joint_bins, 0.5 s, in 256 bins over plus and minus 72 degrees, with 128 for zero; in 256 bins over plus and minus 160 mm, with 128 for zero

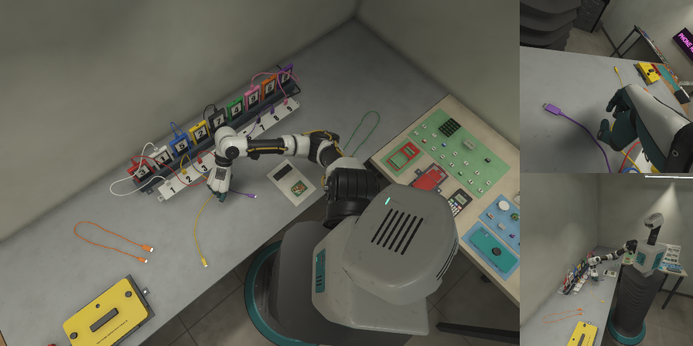R joints -1 44 111 81 -85 -64, 356 -290 49, 2 5 -100, 15 99 6, 7, tips 18 31 106, 18 63 108, 6 43 74, -10 40 66, -22 39 59. Torso joints 423. Base. Camera 203 67 1143, 3 -38 -93, -100 -9 1

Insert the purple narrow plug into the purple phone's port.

121 132 128 131 122 130 19 128 128 128 128 128 128 128 128 128 128 128 128 128 128 128 128 128 128 128
